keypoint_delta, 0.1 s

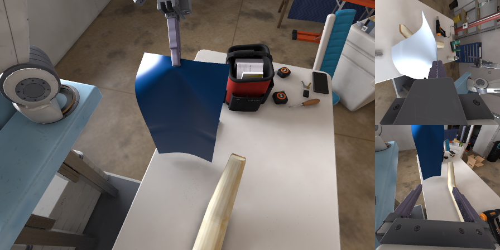R -255 413 -91, 50 47 73, 80 7 -59, 80. L -32 323 371, 7 65 -76, -22 -73 -65, 2. Camera 865, -2 85 52, 100 2 0

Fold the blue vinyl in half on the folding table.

R500500500 L502507492492503503491496497
